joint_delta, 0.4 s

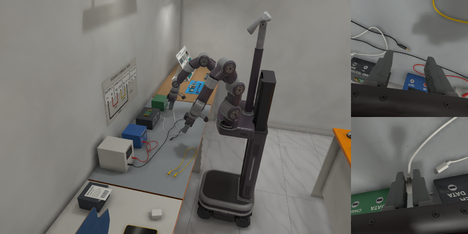R joints -11 44 -1 98 0 29 12, 533 -95 874, 17 3 -98, 1 100 3, 15. L joints 35 -4 21 135 57 26 -88, 330 275 948, 37 -19 -91, 6 98 -18, 56. Torso joints 653. Base. Camera 49 1699 1869, 21 -84 -50, -97 -25 2

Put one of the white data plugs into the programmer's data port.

R497520498473464512532485 L631447527502478471400503 B500500500
